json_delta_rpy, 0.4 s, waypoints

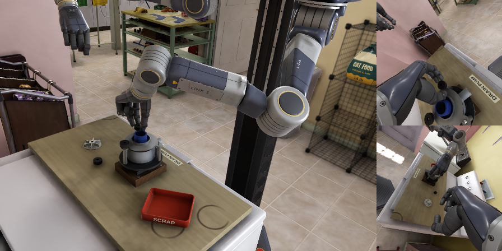R 480 -327 273, 0 0 -100, 22 98 0, 16, tips 17 25 107, 17 68 108, 6 43 74, -10 40 66, -22 39 60. L 477 -44 146, 0 1 -100, 17 98 1, 28, tips 15 -25 125, 23 -68 125, 6 -68 125, -10 -40 63, -22 -40 57. Base. Camera 913 550 567, -64 -59 -49, -71 70 7

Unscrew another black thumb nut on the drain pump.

{"right": {"position": {"x": -0.2, "y": 0.0, "z": 0.2}, "thumb": {"thumb_x": 0.0, "thumb_y": -0.6, "thumb_z": 0.0}, "index": {"index_x": -0.5, "index_y": -0.6, "index_z": -0.2}, "middle": {"middle_x": -0.3, "middle_y": 0.1, "middle_z": 0.4}, "ring": {"ring_x": 0.2, "ring_y": 0.1, "ring_z": -0.4}, "little": {"little_x": 0.3, "little_y": -0.4, "little_z": 0.0}}, "left": {"position": {"x": -0.2, "y": -1.8, "z": -2.4}, "rotation": {"roll": -0.8, "pitch": -0.1, "yaw": -50.9}, "thumb": {"thumb_x": -0.5, "thumb_y": -0.7, "thumb_z": -0.1}, "index": {"index_x": 0.0, "index_y": -0.1, "index_z": 0.0}, "middle": {"middle_x": 0.0, "middle_y": 0.7, "middle_z": 0.0}, "ring": {"ring_x": 0.0, "ring_y": 0.1, "ring_z": 1.6}, "little": {"little_x": 0.1, "little_y": 0.3, "little_z": 1.8}}, "base": {"forward": 0.4, "left": 0.4, "turn_left": 0.0}}
